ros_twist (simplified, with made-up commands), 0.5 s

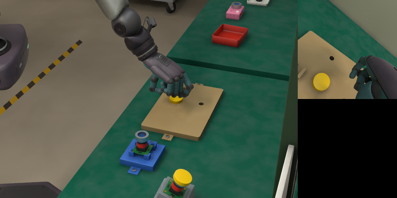R 562 -114 853, -1 0 -100, 90 -43 -1, 27, tips 16 18 108, 16 76 108, 6 43 73, -10 41 66, -21 39 59. Camera 471 -1248 1577, 2 84 -54, 100 -5 -3

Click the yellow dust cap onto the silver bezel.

twist: {linear: {x: 0.026, y: 0.057, z: -0.030}, angular: {x: 0.00, y: 0.00, z: 0.06}}
gripper: {position: 0.029}
thumb: {thumb_x: 0.001, thumb_y: -0.013, thumb_z: -0.004}
index: {index_x: -0.001, index_y: 0.013, index_z: 0.000}
middle: {middle_x: 0.000, middle_y: 0.000, middle_z: 0.004}
ring: {ring_x: 0.000, ring_y: 0.001, ring_z: 0.003}
little: {little_x: 0.000, little_y: 0.000, little_z: 0.000}
